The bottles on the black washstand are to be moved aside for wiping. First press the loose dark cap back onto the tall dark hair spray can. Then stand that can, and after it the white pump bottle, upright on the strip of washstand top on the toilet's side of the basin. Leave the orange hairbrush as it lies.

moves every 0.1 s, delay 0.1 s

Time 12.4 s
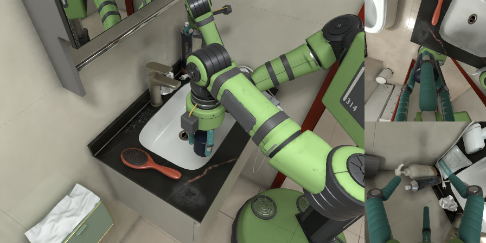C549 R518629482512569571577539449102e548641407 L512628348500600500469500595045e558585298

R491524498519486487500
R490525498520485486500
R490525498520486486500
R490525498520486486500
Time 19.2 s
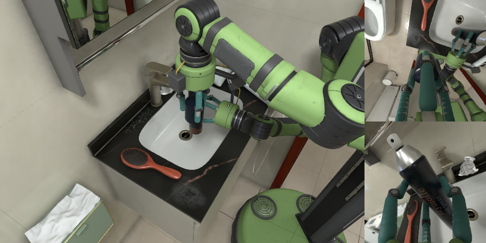C549 R509653404409500542542500591069e623671406 L507613363500600500479500598045e561576323

R499499441500472501500 L501502500
R499499442500472501500 L501502500
R499499442500472500500 L500502500
R499500442500472500500 L500502500
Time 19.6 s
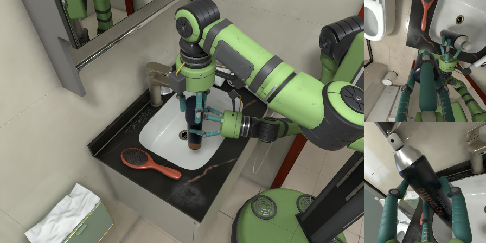C549 R508653386401500514514500599069e623671412 L507614363500600500479500598045e561577322

R499499443500473500500 L500502500
R499500445501473500500
R500500451501476500500 L500502499
R500500461501481500500
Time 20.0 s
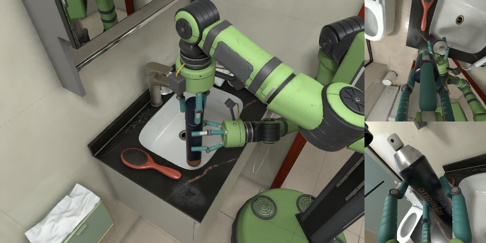C549 R507653369401500485485500599069e616672419 L507615363500600500479500598045e561577322

R500499474500487500500
hold
L501500500
hold
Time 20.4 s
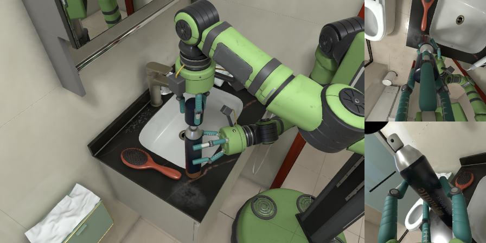C549 R507653360404500472472500596069e612672423 L507615363500600500479500598045e561577321

hold
hold
L500504500
L500510500
L500519501
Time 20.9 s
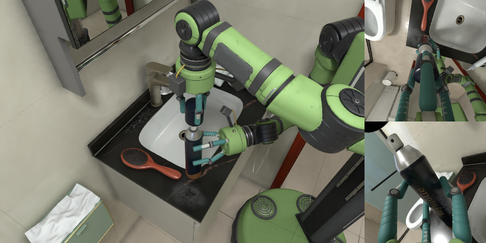C549 R507653360404501471471500596069e611672423 L507616363500600500479500598045e560578321

L500527501
L500531501
L501532501
L501528500
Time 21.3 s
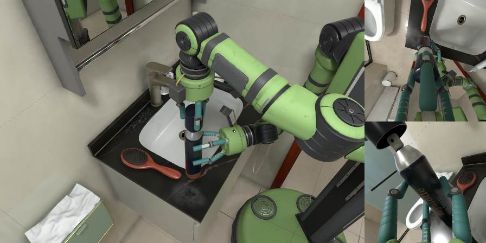C549 R507653360404501471471500596069e611672423 L507623363500600500479500598046e559582318

L501525500
L501520500
L501517500
R501498500500500501500 L501513500
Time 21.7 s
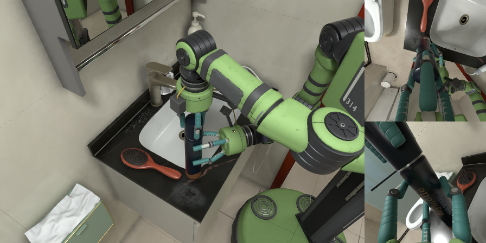C549 R507654360404501471471500596069e612672423 L507631363500600500479500598047e558586316

L500512500
hold
hold
hold
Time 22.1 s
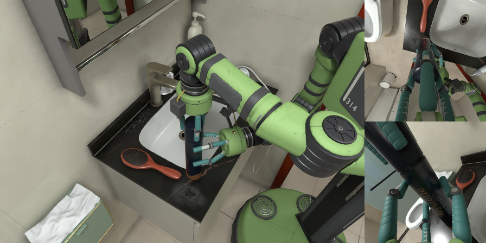C549 R508655360404501472472500596069e612672422 L507632363500600501479500598047e558586316

L501506500
L501503500
L501498500
L501494500
L500493500
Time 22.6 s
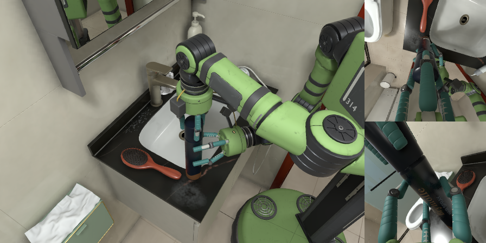C549 R507654360404500471471500596069e612672422 L507631363500600501479500598047e558586316

L500493500
L500495500
L500496500
R501503500
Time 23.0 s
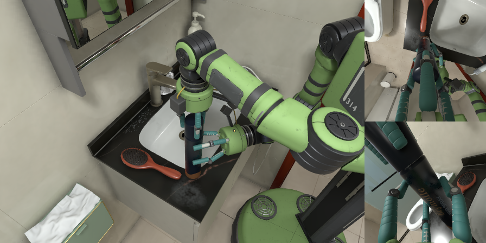C549 R507652360404499471471500596069e612672422 L507629363500600500479500598047e558585317

hold
hold
L500497500500501500526
hold
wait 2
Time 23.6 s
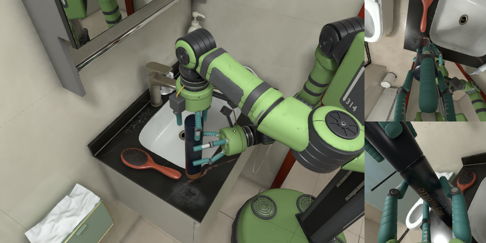C549 R508653360404500471471500596069e612672423 L507629363500600500480500598073e558584317

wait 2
L501496500
L501487500
R500499499 L502473501
R499498498 L504459502
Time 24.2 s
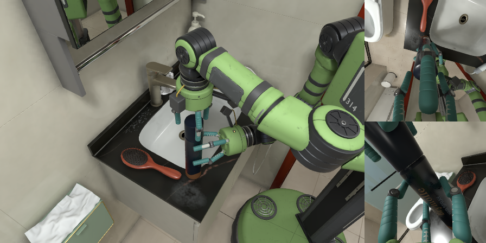C549 R507653360404500471471500596069e612672423 L507627363500600500480500598073e559583318

R494494495500503500500 L512451506
R486489491500506500500 L527451513e510465500
R478483485500510500500 L542455520e511463492
R472479480500513501500 L554461526e513460489
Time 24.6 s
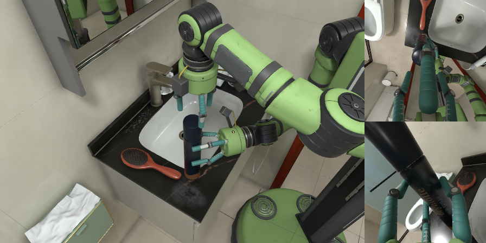C549 R505652359403500475475500597069e609672417 L511613365500600500480500598073e561573319

R469482477500514501500 L557467526e513464491
R466490477500514500500 L553473525e514467495
R469505480500511500500 L541480519e513473498
R474522484500508500500 L526488513
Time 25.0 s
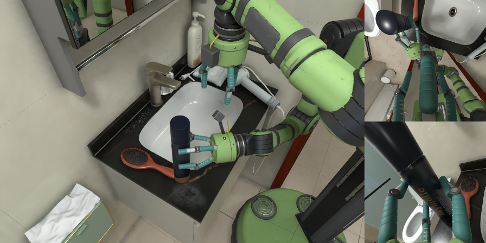C549 R495647352401500489489500599069e602671399 L527603373499600500480500598073e565563317

R482533489
R490535494
R496529497 L502499501
R500520499
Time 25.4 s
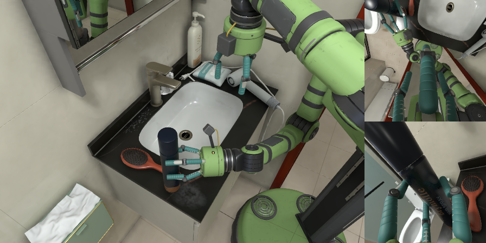C549 R490656349400499494494500600069e600670395 L532601375500600500480500598073e566561317

R501512500
hold
hold
hold
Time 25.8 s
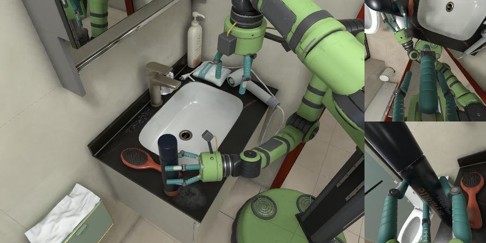C549 R490659349400499494494500600069e601670396 L532600375500600500480500598073e567560317

hold
R500503500500500499527
hold
hold
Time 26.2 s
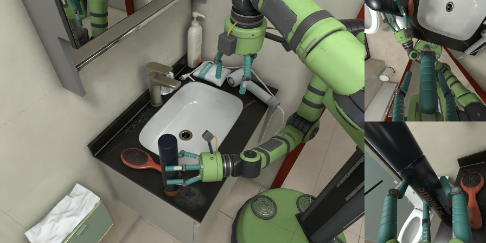C549 R490660349400500494494500600085e601670396 L532600375500600500480500598073e566561317

hold
hold
hold
R504500501
R511499501e507502505
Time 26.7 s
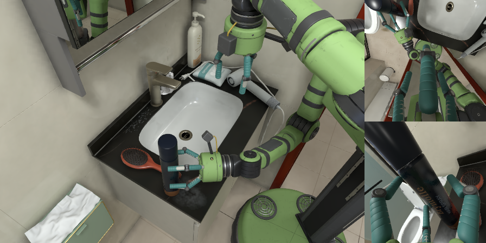C549 R490660349400500494494500600096e601670396 L532600375500600500480500598073e566561317

R525497502500500500505
R540495503
R546493509500503500500
R543493520500507500500
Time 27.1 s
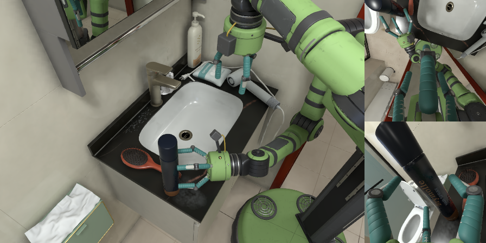C549 R499659350400500494494500600101e608671398 L532600375500600500480500598073e566561317

R529494536500512500500
R513497554500518500500
R499498568500523501500
R491500576500527501500e501501502
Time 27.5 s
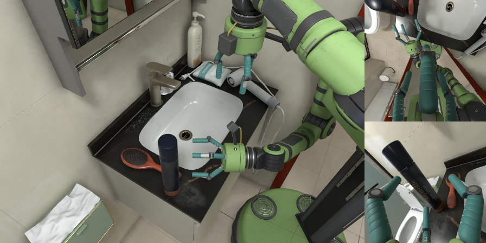C549 R506658363400500510510500600101e617671400 L532600375500600500480500598073e566561317

R489500579500528500500e494501500
R489499580500528500500
R491498580500528500500
R495495580500527500500
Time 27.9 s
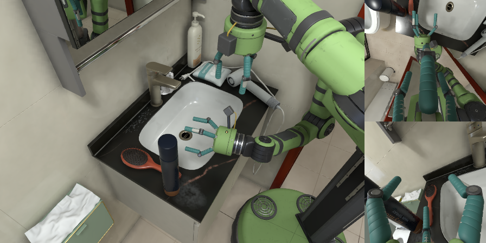C549 R503657387407500537537500593101e615672400 L532600375500600500480500598073e567561317

R501493580500525500500
R508489580500524500500
R513486580500522500500
R517484579500521500500e497501510
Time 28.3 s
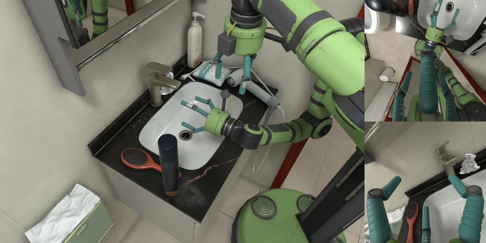C549 R504655411420500560560500580101e613672401 L532600375500600500480500598073e567561317

R518484579500521500500e496501512
R519483579500521500500e493502513
R518485579500521500500e489501513
R516488579500522500500
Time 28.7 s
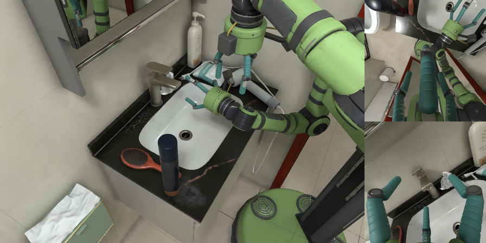C549 R509650436434500576576500566101e612672405 L532600375500600500480500598073e567561317

R512495578500522500500
R508503578500523500500
R504511578500524500500
R501516579500525500500
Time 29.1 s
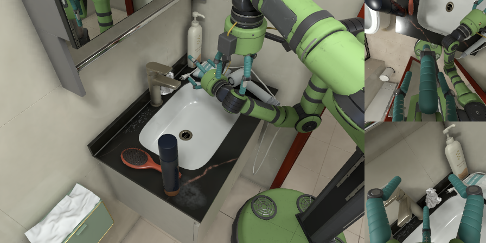C549 R512650459454500589589500546101e605672409 L532600375500600500480500598073e566561317

R499519579500526500500e457495523
R499520578500525500500e454492526
R499518570500523500500e457490526
R500514557500519500500e464489521
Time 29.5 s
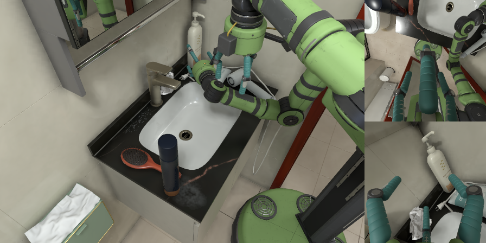C549 R512655483479500598598500521101e592670416 L532600375500600500480500598073e567561317

R500510539500513500500e474491515
Re485494509
hold
R500501503
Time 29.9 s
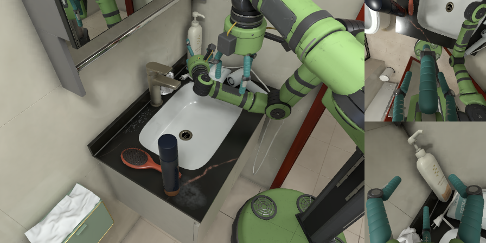C549 R512658493490499599599500510101e585668420 L532600375500600500480500598073e567561317

hold
hold
hold
R499502507
R498505515
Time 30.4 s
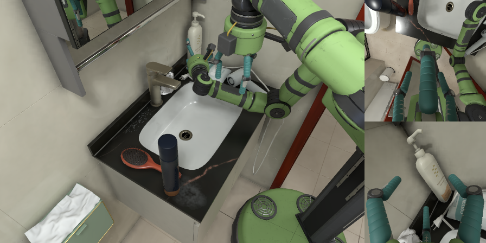C549 R512658493490500599599500510101e585668420 L532600375500600500480500598073e566561317

R497510529
R496514541
R496514547
R496512546
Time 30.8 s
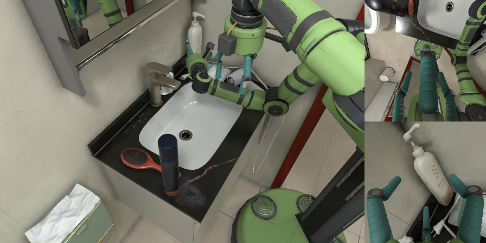C549 R511661502490499600600500510101e583667426 L532600375500600500480500598073e567561317

R497508540
R497504533
R497502529499500500500
R498501526
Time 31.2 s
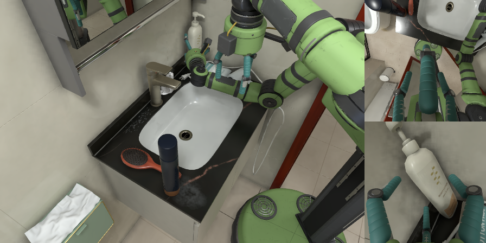C549 R510663514490499600600500510101e580664432 L532600375500600500480500598073e567561317

R498500522
R499500518
R501499511
R503500504500500500482
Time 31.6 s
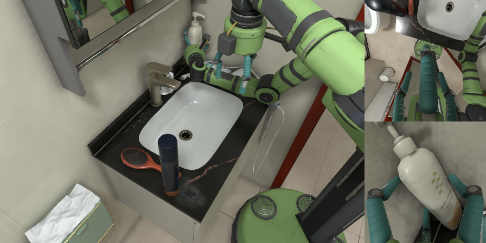C549 R509663521490500600600500510101e579662435 L532600375500600500480500598073e567561317

R507500499e509503502
R509500496500500500471
R509500495
R509500498
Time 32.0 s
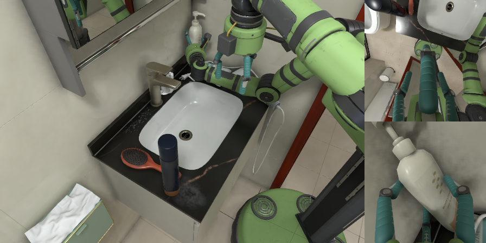C549 R511663520490500599599500510081e581663435 L532600375500600500480500598073e567561317

hold
R505500503
hold
hold
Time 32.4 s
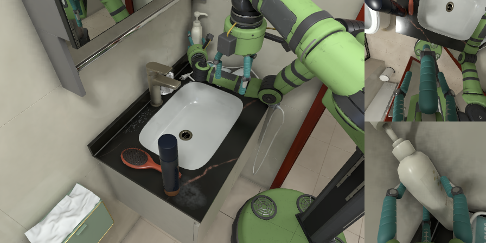C549 R513663519490500600600500510072e583664435 L532600375500600500480500598073e566561317

hold
hold
R500500500500500500460
R500500500500500500460
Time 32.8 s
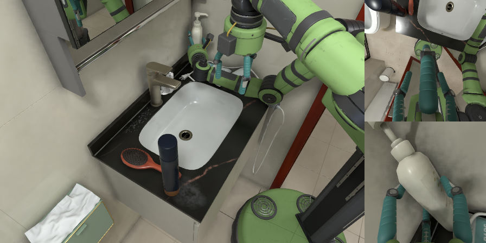C549 R513663520490500600600500510072e583664435 L532600375500600500480500598073e567561317

R500500500500500500460
R500500500500500500490
R500500500500500500490
R500500500500500500490
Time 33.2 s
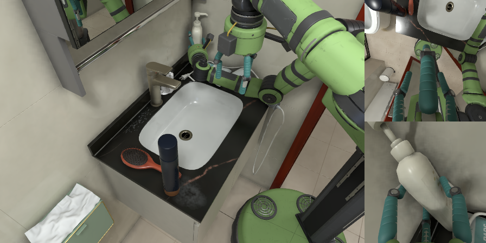C549 R513663520490500600600500510069e583664435 L532600375500600500480500598073e567561317

hold
hold
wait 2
R500495500
R500489498
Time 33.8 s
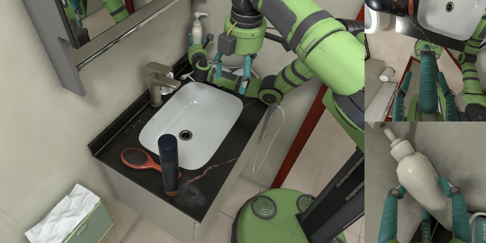C549 R513663519491500600600500509069e583664435 L532600375500600500480500598073e567561317

R500478497
R501469495501500500490
R501469494501500500490
R501473495501500500490
